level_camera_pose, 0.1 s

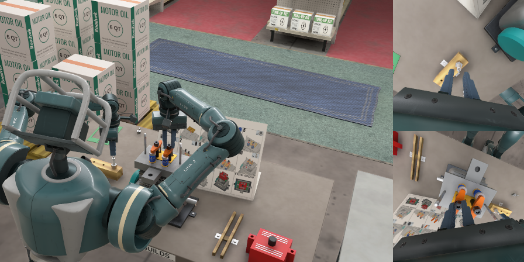R -53 880 1287, 0 100 0, -99 0 -17, 15. L -277 1038 1459, 0 100 0, 12 0 -99, 22. Base. Camera 1165, 3 54 84, 100 -5 0
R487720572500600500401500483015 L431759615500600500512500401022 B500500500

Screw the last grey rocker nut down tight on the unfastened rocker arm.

R487720572501600500406500533000
